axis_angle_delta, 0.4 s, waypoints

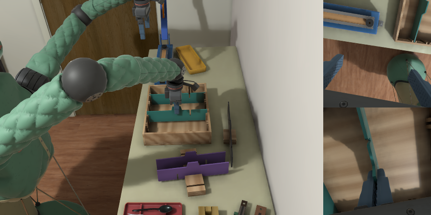R 706 263 82, 1 0 -100, 9 -100 0, 3. L 542 550 320, 0 0 -100, 0 -100 0, 110. Camera 863 -846 977, -16 77 -61, 99 14 -8

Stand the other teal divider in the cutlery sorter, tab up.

right position: 0.0 0.0 -1.1; gripper: 0.0
left position: 0.0 0.0 0.0; rotation: -0.94 0.26 0.23 0.1
